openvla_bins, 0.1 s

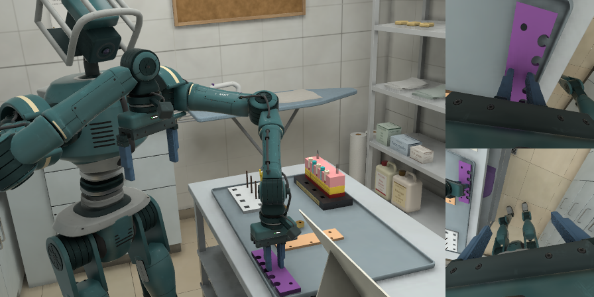R -147 34 965, 7 94 33, -65 29 -70, 110. L 136 302 1208, 6 94 33, -96 15 -25, 23. Base. Camera 1573, -6 -94 -33

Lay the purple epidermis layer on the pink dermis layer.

128 128 128 128 128 128 255 132 128 128 128 128 128 55 128 128 128
